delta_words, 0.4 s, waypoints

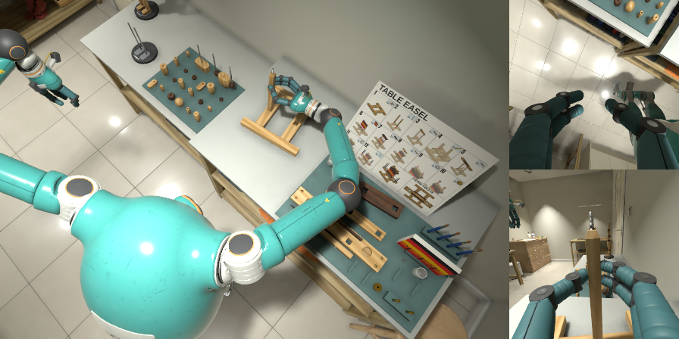R 52 906 667, -80 0 60, 60 0 80, 12, tips 0 -14 144, 12 15 146, -12 14 146. L -597 800 539, 0 100 0, 95 0 -32, 30, tips 0 25 146, 12 -23 147, -12 -23 147. Base. Camera 1102, -2 93 36, 100 2 0

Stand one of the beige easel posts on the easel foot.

R right 0 open 1t500498500i500502500m500502500 L right 0 close 1t500501500i500500500m500500500 B500500500
